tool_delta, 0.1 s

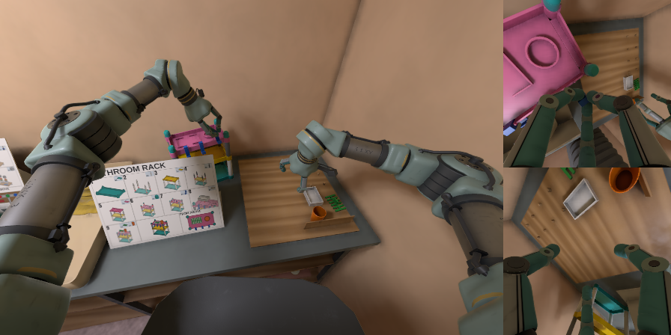R 171 474 459, 4 93 37, -84 23 -48, 91, tips 0 -54 146, 46 27 147, -46 27 147. L -139 370 596, 41 89 19, 78 -45 43, 7, tips 0 8 146, 12 -7 147, -11 -6 147. Base. Head 2 43. Camera 673, 0 69 73, 100 0 0

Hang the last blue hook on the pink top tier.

R511480527498509521501t500500500i500500500m499500500 L507492515503503502493t500497499i489503495m511503494 B500500500
